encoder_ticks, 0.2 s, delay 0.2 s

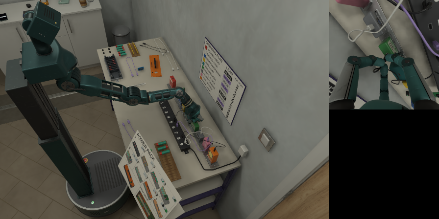R joints 11 53 41 -39 -56 -112, 725 -186 103, 30 -7 -95, -42 89 -20, 3, tips 0 -8 137, 11 6 153, -8 5 137. Torso joints 704. Base. Camera 204 -963 1298, 23 59 -77, 94 -35 1
2173,2652,2520,1607,1409,779,3,0,-8,137,11,6,153,-8,5,137,704,0,0,2048

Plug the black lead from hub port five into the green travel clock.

2173,2648,2536,1613,1400,769,0,0,1,130,2,0,147,4,-2,127,704,0,0,2048
